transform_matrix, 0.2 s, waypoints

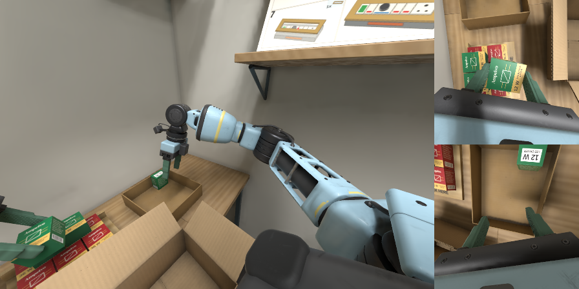R 600 -289 148, 8 24 -97, 49 -86 -17, 71. L 578 36 175, -1 -52 -85, -98 17 -9, 62. Base. Camera 183 -69 469, 59 -68 -44, -75 -66 0
right matrix: 0.869 0.488 0.085 0.600 0.457 -0.856 0.244 -0.289 0.192 -0.173 -0.966 0.148; gripper: 0.071
left matrix: -0.193 -0.981 -0.014 0.578 -0.835 0.172 -0.523 0.036 0.515 -0.089 -0.852 0.175; gripper: 0.062
base: 0.000 0.000 0.000

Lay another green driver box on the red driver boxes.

right matrix: 0.926 0.362 0.107 0.649 0.346 -0.927 0.146 -0.287 0.152 -0.099 -0.983 0.134
left matrix: -0.069 -0.998 0.012 0.579 -0.897 0.057 -0.439 0.040 0.438 -0.041 -0.898 0.165; gripper: 0.054
